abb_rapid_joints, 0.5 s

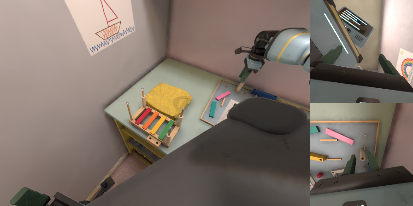R joints 106 80 -95 53 -84 80 -67, 396 -741 111, 0 0 -100, 63 -78 0, 34. L joints 0 6 -28 125 164 -72 26, 225 92 306, 0 -20 98, 77 63 13, 110. Torso joints 443. Base. Head -30 50. Camera 159 -39 552, 56 -32 -76, -50 -87 0
T_ROB_R: MoveAbsJ [106.3,79.7,-95.4,52.6,-83.9,80.3,-66.5], vmax, fine, tool0;
T_ROB_R: g_MoveTo 34.0;
T_ROB_L: MoveAbsJ [0.5,5.9,-27.6,125.3,164.0,-72.1,26.3], vmax, fine, tool0;
T_ROB_L: g_MoveTo 110.0;
Set_torso [443.4];
Set_base [0.0,0.0,0.0];
Set_head [-30.1,49.9];

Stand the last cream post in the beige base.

T_ROB_R: MoveAbsJ [102.2,79.9,-96.1,50.3,-80.9,76.4,-69.5], vmax, fine, tool0;
T_ROB_L: MoveAbsJ [0.5,5.9,-27.5,125.3,164.0,-72.0,26.4], vmax, fine, tool0;
